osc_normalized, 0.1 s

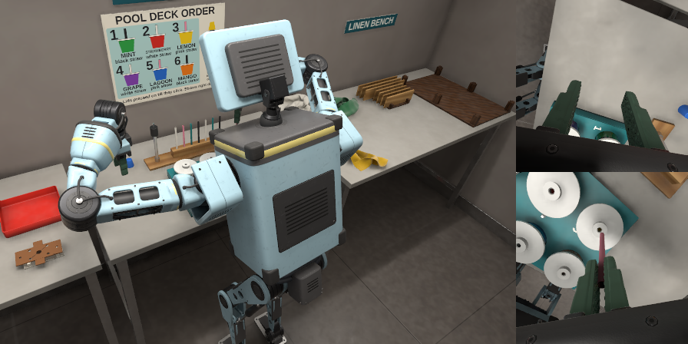R 410 -99 255, 0 0 -100, 73 -68 0, 7. L 331 409 265, 0 0 -100, 100 6 0, 46. Base. Camera -671 648 1086, 59 -49 -64, -58 -81 9

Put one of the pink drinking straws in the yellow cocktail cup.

[-0.007, 0.011, -0.043, 0.000, 0.000, 0.000, 1.00, 0.000, 0.000, 0.000, 0.000, 0.000, 0.000, 0.16, 0.000, 0.000, 0.000]
